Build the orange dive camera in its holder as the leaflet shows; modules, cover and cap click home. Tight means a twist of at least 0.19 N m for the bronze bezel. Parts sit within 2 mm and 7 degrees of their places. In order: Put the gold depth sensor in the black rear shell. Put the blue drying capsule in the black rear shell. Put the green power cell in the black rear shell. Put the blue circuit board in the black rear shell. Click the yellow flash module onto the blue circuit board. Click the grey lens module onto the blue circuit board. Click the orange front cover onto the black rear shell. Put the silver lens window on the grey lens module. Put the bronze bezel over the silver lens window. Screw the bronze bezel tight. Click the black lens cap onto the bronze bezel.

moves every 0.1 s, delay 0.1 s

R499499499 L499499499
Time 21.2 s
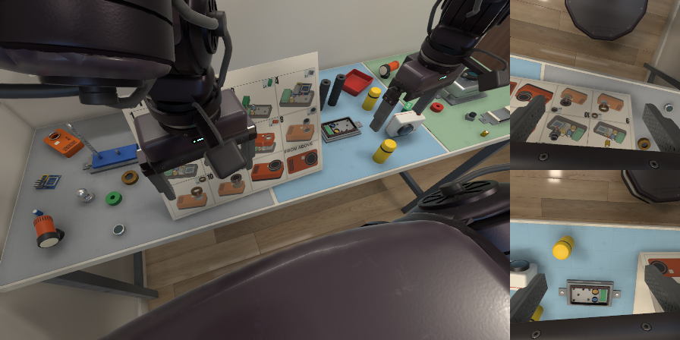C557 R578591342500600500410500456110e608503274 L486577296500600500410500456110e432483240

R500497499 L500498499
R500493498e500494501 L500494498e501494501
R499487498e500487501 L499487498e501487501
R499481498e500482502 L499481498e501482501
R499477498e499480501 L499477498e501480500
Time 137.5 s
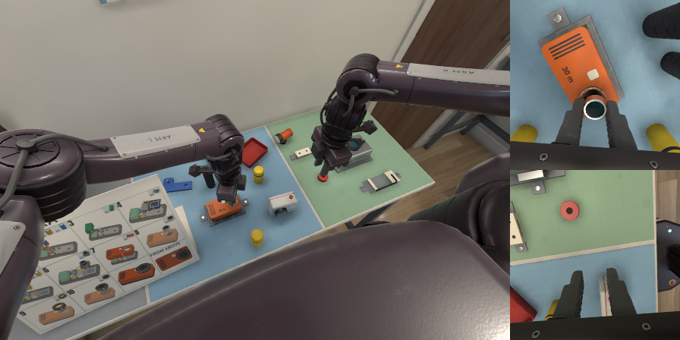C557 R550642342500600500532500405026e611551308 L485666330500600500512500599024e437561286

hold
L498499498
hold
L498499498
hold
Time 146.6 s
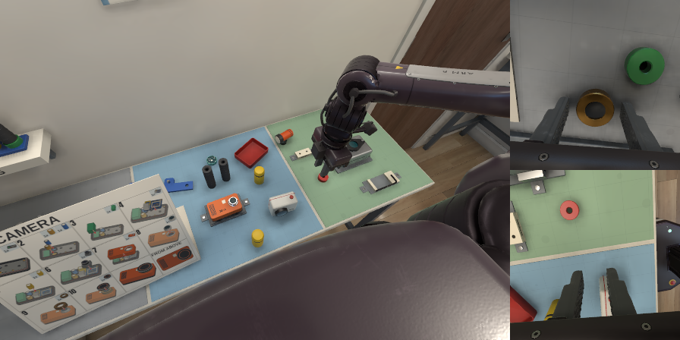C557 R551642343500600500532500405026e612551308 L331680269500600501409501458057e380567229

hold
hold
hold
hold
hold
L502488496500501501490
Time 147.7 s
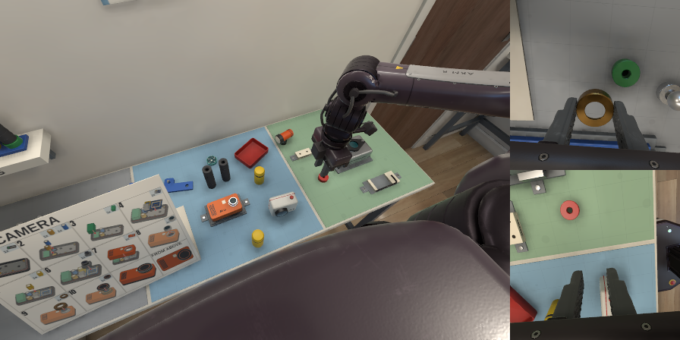C557 R551643342500600500532500405026e612551308 L333664260499600501406499467039e376554207

L525458462500513499500
L536462471500513499500
L549472487500511500500
L558481501500509500500
L561489513499506499500
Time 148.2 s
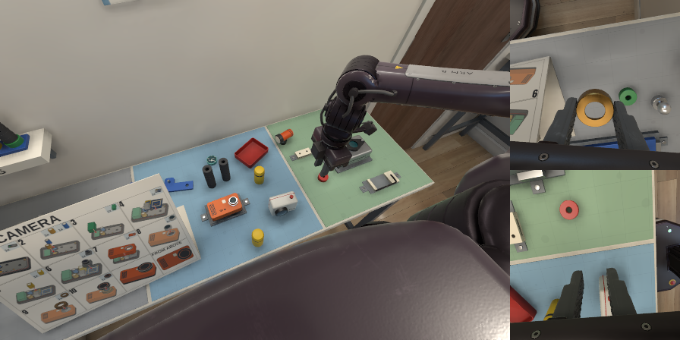C557 R550642343500600500532500405026e611551309 L352645247499600502401499488039e383553181

L561494521499504499500
L559494526
L558492528500502499500
L556490531499502499500e486492537
L553488534
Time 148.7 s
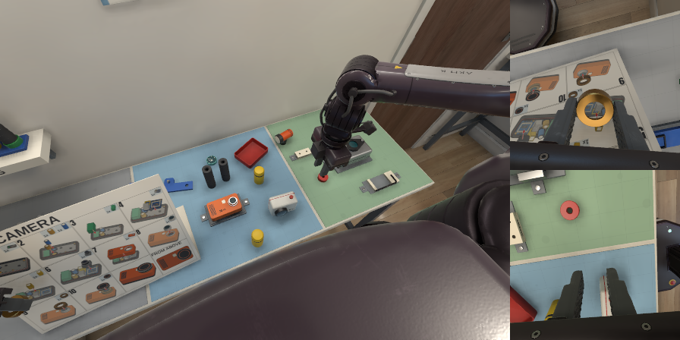C557 R550643343500600500532500405026e611551309 L384641259499600501400499495039e379551191

Re499500502 L552488535e489486554
L551488534e494483558
L552487533500501500500e499483561
L555488529e506480564
L558489525e513474564
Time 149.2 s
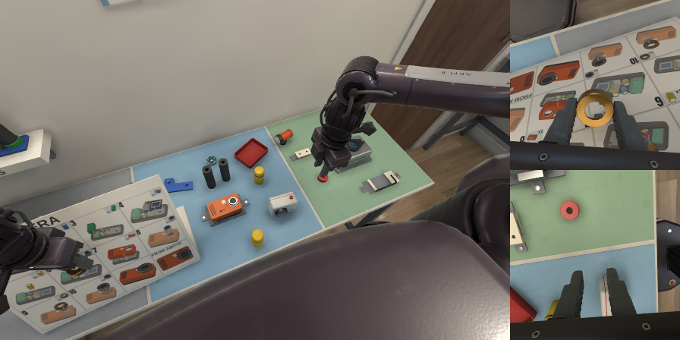C557 R550642343500600500532500405026e612552308 L412634278499600500400499496039e377542222

L559491521500501499500e518478561
L559494519e523490559
L560498519500501499500e528497559
L559504520e534502558
L558510522501501500500e540507556
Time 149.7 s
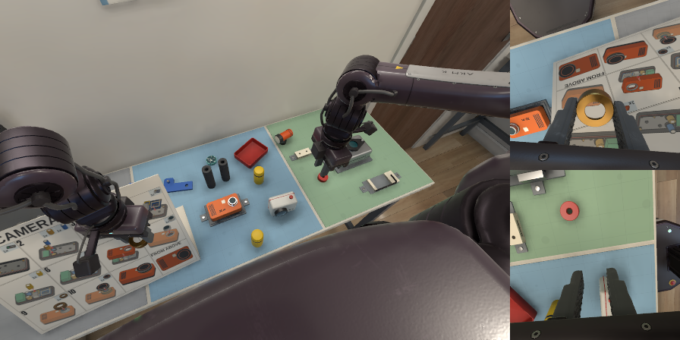C557 R550643343500600500532500405026e611552308 L445632291499600499400499498039e391536256

L555516524501502500500e542512550
L552522526501502499500e543516543
L546527528
L539530530501501500500
L533534535501502500500
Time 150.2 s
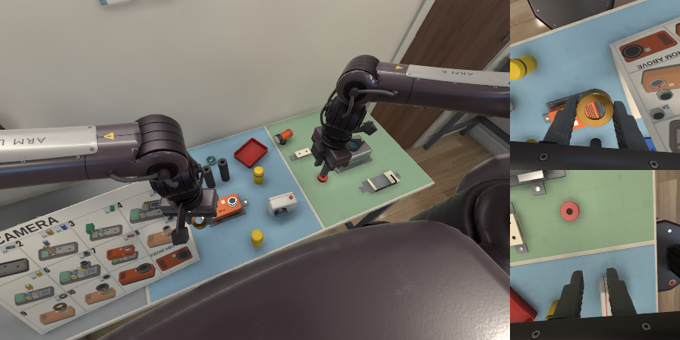C557 R550643342500600500532500405026e611552308 L475645307499600499400499500039e415545279

L527536539
L519535539501502499500
L511532537
L503524528501501500500
L499515519
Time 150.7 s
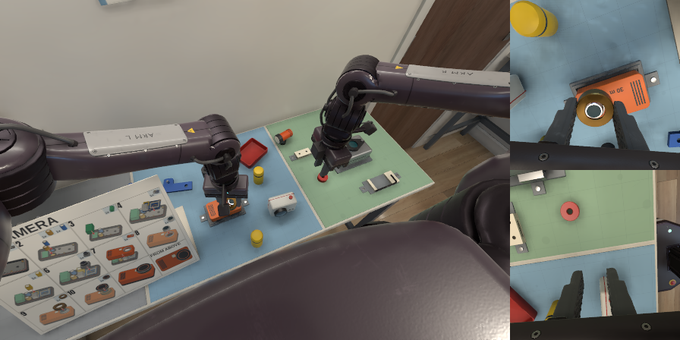C557 R550643342500600500532500405026e611552308 L485662326500600499400500503039e434558286

L497507509
hold
hold
hold
L499499499
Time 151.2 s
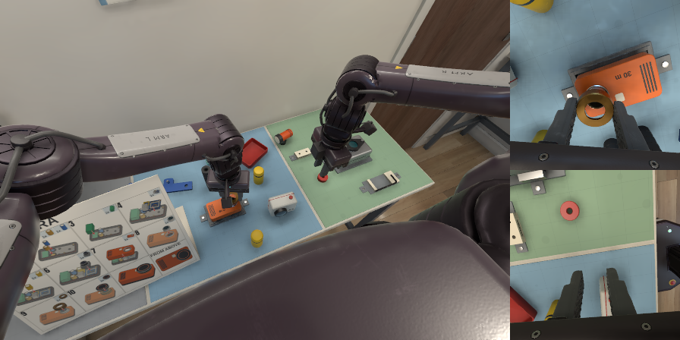C557 R550642342500600500532500405026e611552308 L485665330500600500400500503039e436559286

hold
hold
L498500498
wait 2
L499499498
hold
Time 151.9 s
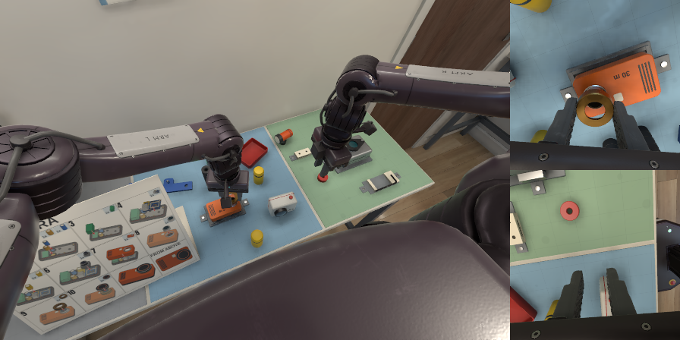C557 R550642342500600500532500405026e611552308 L484665330500600500400500503039e436559286

L499501498
L499504497
L500505497
L500504498
hold
L499500499
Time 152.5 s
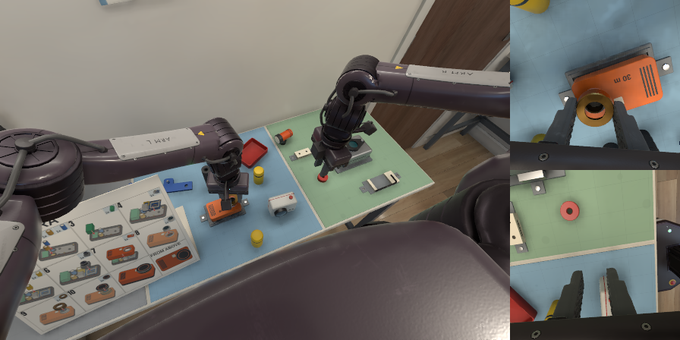C557 R550642342500600500532500405026e611552308 L484667329500600500400500503039e436561286

hold
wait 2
L500501498501500500500
L500503498
L500504498
L499503499
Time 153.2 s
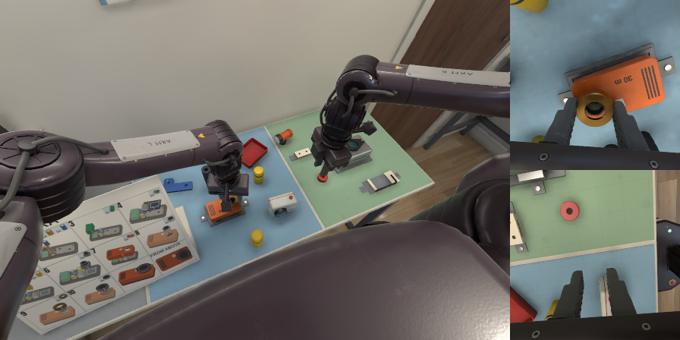C557 R550642342500600500532500405026e611552308 L484669329500600501400500503039e436562286

L499503499
L499504498
hold
hold
L500501498500522500500
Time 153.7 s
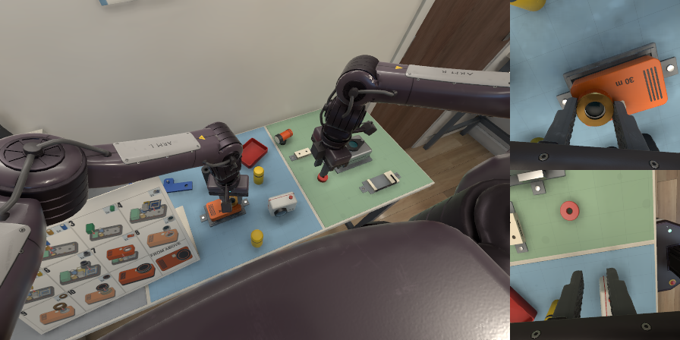C557 R550643342500600500532500405026e611552308 L484670330500600501400500507039e437563286

L500501498500545500500
L500501498500553501500e506497501
L499501498500554501500e503504500
L499501498500554501500e503503500
L499501498500554501500e504501500
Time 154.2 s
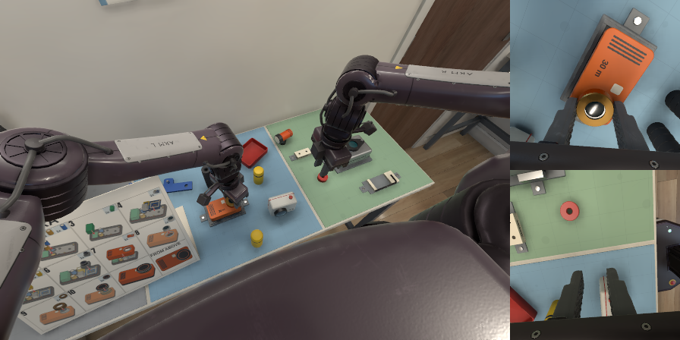C557 R550643342500600500532500405026e611552308 L484670330500600501443500582039e437561286

L499501498500554501500e504501500
L499501498501554500500e502503501
L499501499501554500500e501503500
L499501499501554501500e503501500
L499501499501554501500e503501500
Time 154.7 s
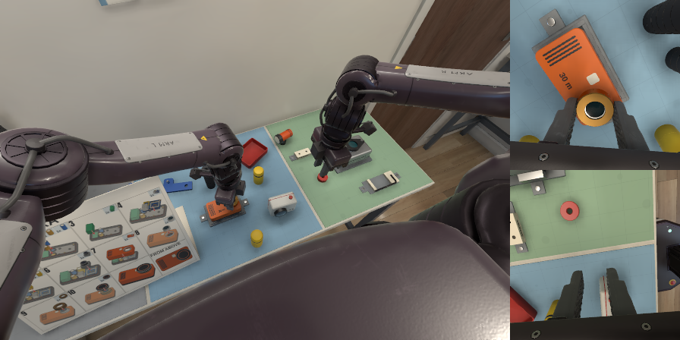C557 R550643342500600500532500405026e611552308 L484670329500600500540500592039e438561286

L499501499500554500500e504502501
L499501499500554500500e502502500
L499501499501554500500e502502501
L499501499501554500500e502502501
L499501499500554500500e502503500
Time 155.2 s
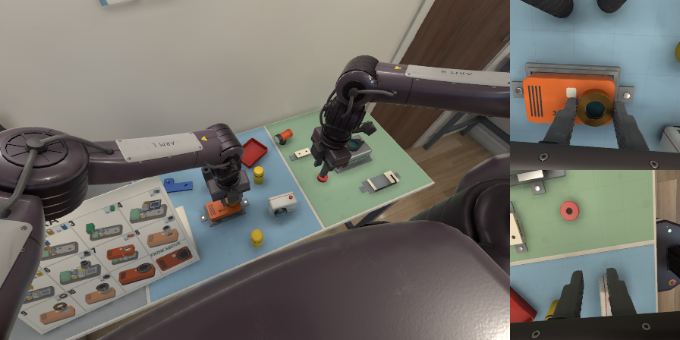C557 R550643342500600500532500405026e611552308 L484670329500600501599500515039e438560286

L500501499500554500500e504503501
L500501499501554500500e503501501
L500501499501554500500e503502501
L500501499501554501500e504503501
L500501499501554501500e504502501
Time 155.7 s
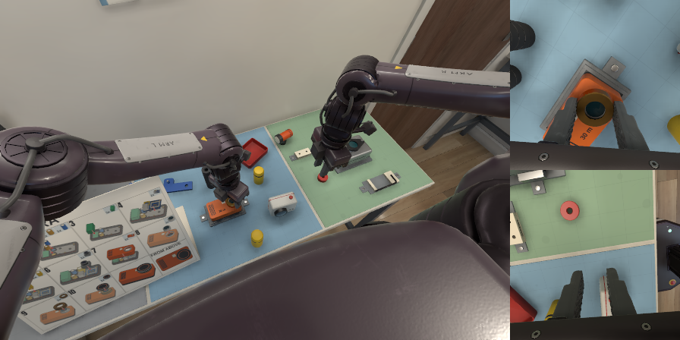C557 R550643342500600500532500405026e611552308 L484670329500600501565500424039e438560286

L500501499500554500500e504502501
L500501499500554500500e503502500
L500501499501554500500e503502501
L500501499501554501500
L500501499501554501500e510491503
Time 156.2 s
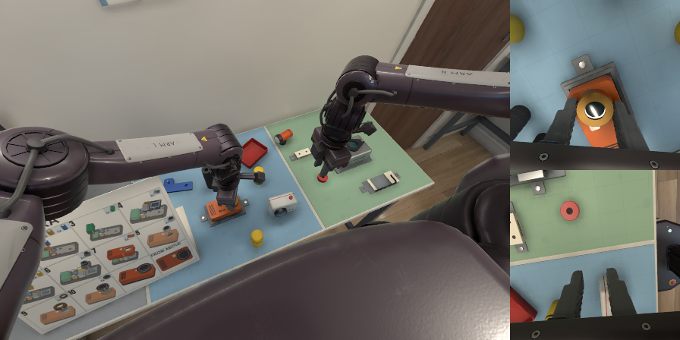C557 R550643342500600500532500405026e611552308 L484670330500600501470501404039e439559287

L500501498500554500500
L500501498500551500500
L500501498500532500500
L500501498500511500500
hold
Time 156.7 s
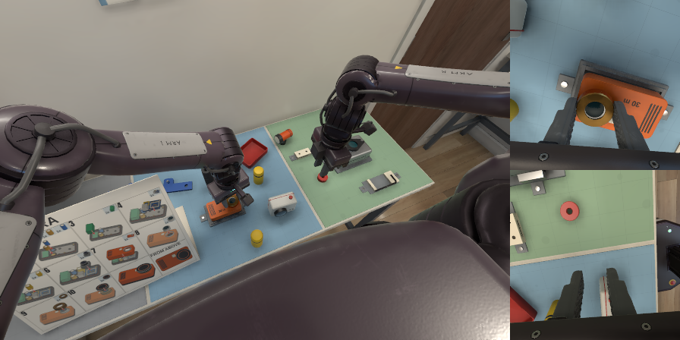C557 R550643342500600500532500405026e611552308 L484670330500600501417500445039e442553287

hold
L500500498
L500500498500501500510
hold
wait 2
L499499498
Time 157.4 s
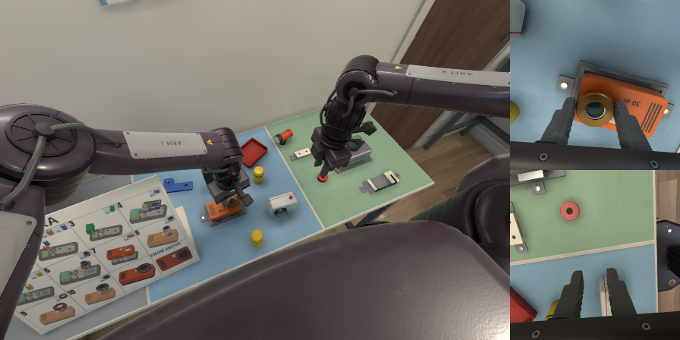C557 R550643342500600500532500405026e611552308 L484670329500600500416500446049e442553287

hold
L499499499501496500500
L499499499500477500500
L500499498500458500500
L500499498500449499500
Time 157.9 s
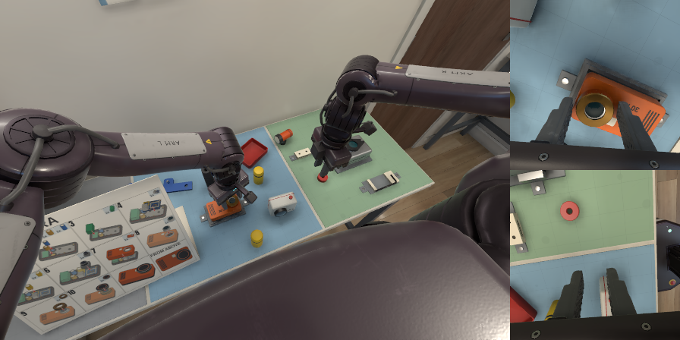C557 R550643342500600500532500405026e611552308 L485670329500600501447501416049e440556287

L499499498500447499500
L499500499500447500500
L500500499500448500500
L500499498500448500500
L499499498501448500500
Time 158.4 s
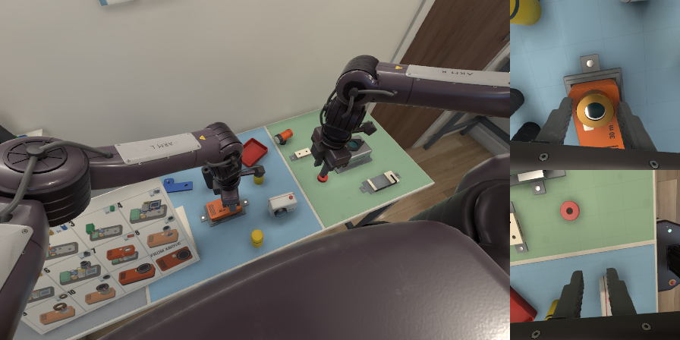C557 R550643342500600500532500405026e611552308 L484670329500600500533500406049e436565285

L499499499501448500500
L500499498500448499500
L499500498500447499500
L499500499500447500500
L500499499500448500500
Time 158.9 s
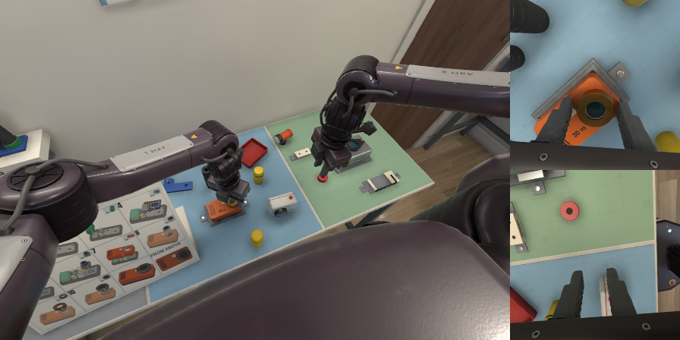C557 R550643342500600500532500405026e611552308 L484670329500600501597500477049e434574282

L500499498500448500500
L499500498500447500500
L500500498501447499500
L500499499501448499500e502505499
L499499499500452500500e504499501
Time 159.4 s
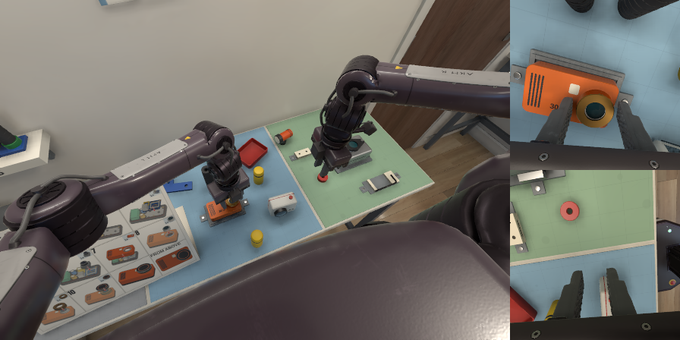C557 R550643342500600500532500405026e611552308 L484670330500600501565499576049e433580280

L500499499500470500500
L500499498500489500500
hold
L499499498500500500460
L500499498500501500460
L500499498500501500460
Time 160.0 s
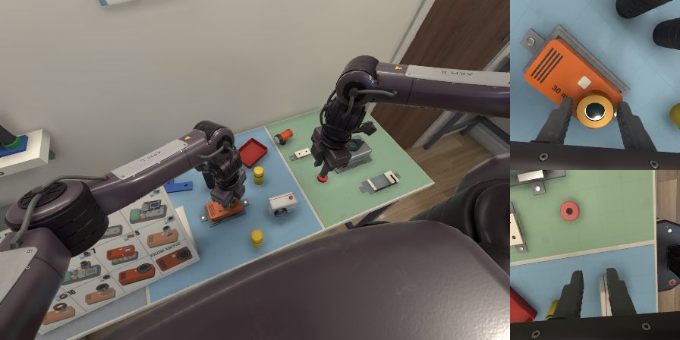C557 R550643342500600500532500405026e611552308 L484670329500600501550499587049e433580280

hold
hold
L499499499500500500460
hold
hold
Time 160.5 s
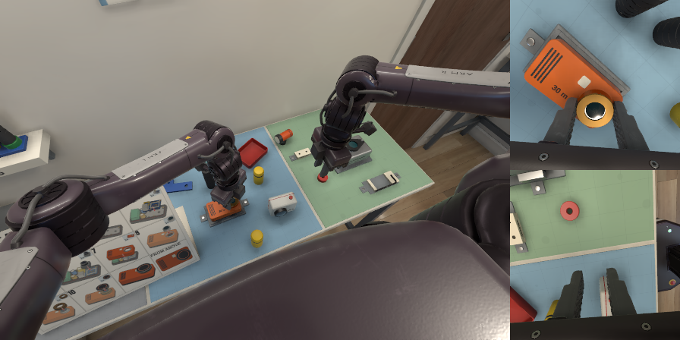C557 R550643342500600500532500405026e611552308 L484670329500600500551500586039e434580280

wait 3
L500499498500520500500
L500499498500541500500
L500499498501548500500
L499500499501549500500
L499500499500549501500
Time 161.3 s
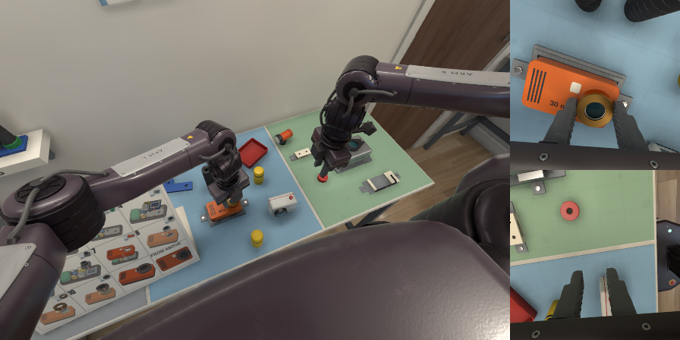C557 R550643342500600500532500405026e611552308 L484670329500600501590499545039e433576282

L499500499500549501500e507484507
L499500499500549500500
L499500499501548500500
L499500499501549501500
L499500499500549501500
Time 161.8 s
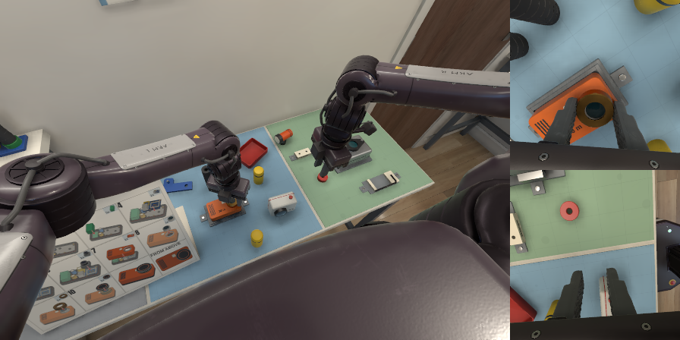C557 R550643342500600500532500405026e611552308 L484670330501600501589500455039e435567285

L499500499501548501500
L499500499501548501500
L499500499501549501500
L499500499501549501500e506494502
L499500499501549501500e504500501
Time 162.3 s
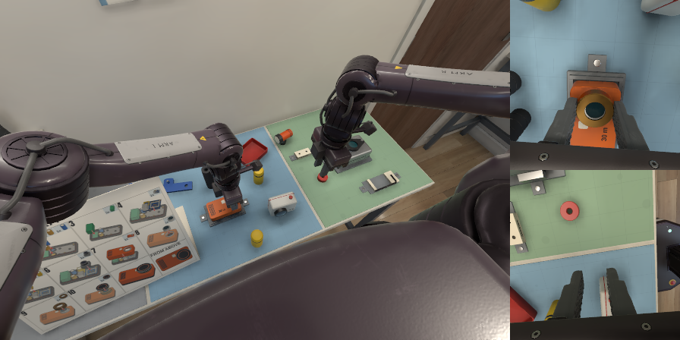C557 R550643342500600500532500405026e610552308 L484670329500600501508501400039e438560286

L499500499500548500500
L499500499500548500500
L500500499501545500500
L500500499501529500500
hold
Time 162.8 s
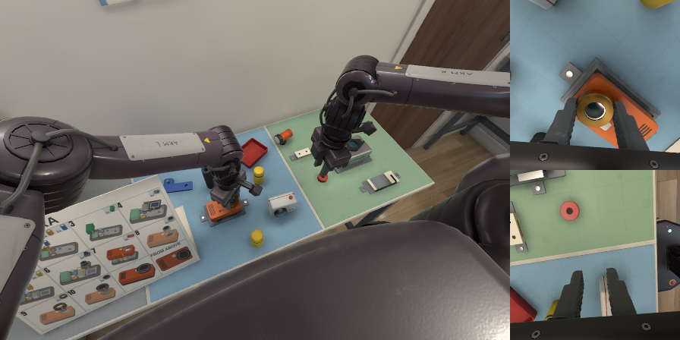C557 R550643342500600500532500405026e611552308 L484670329500600500436500423039e441555287

L500500499501501500500
hold
L500500498501500500510
hold
hold
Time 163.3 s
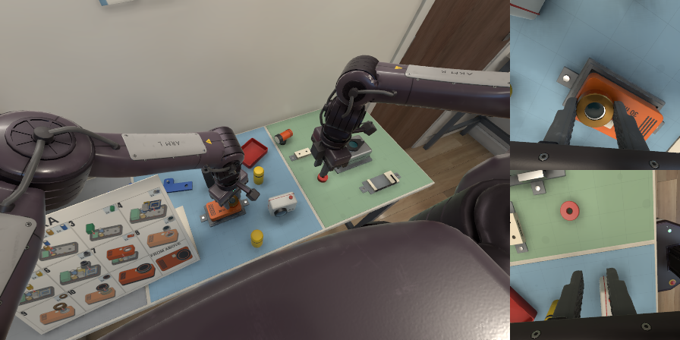C557 R550643342500600500532500405026e611552308 L484671329500600500433500426046e441555287

hold
L499499499500496500500
L499499499500478500500
L500499499500459499500e493518498
L500499498501451499500
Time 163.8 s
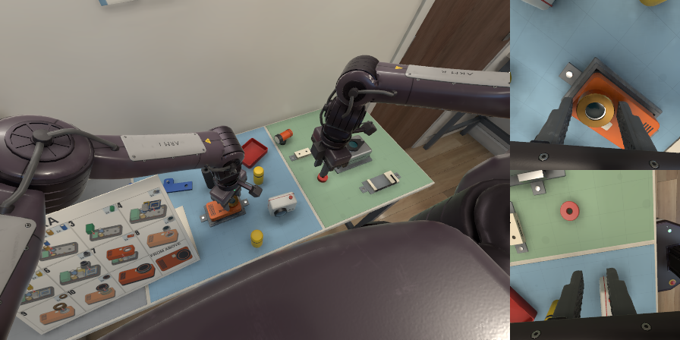C557 R550643342500600500532500405026e611552308 L484671329500600501469501405049e439559287

L498499498500450500500
L499500498500450500500
L500500498500450500500
L500499499500450500500
L500499499500450499500
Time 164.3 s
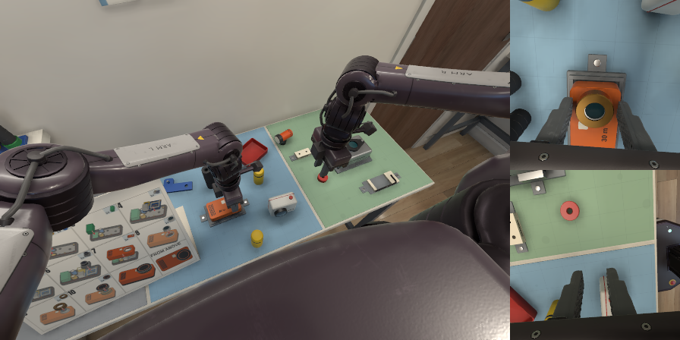C557 R550643342500600500532500405026e611552308 L484671329500600500560500420049e435568284

L499499498501450499500
L498499498500449500500
L500499498500450500500
L500500499500450500500
L500500499500450500500
